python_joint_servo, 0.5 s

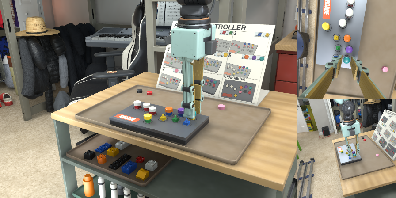R joints -5 50 106 0 24 -85, 785 66 66, 0 0 -100, 100 -1 0, 32. Torso joints 150. Camera 35 -286 418, 77 53 -36, 55 -83 -4
arm.servo_j([-0.087, 0.867, 1.851, 0.002, 0.426, -1.477])
arm.gripper.move(0.032)
torso.move(0.150)

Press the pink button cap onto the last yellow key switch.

arm.servo_j([-0.084, 0.852, 1.822, 0.002, 0.469, -1.480])
arm.gripper.move(0.028)
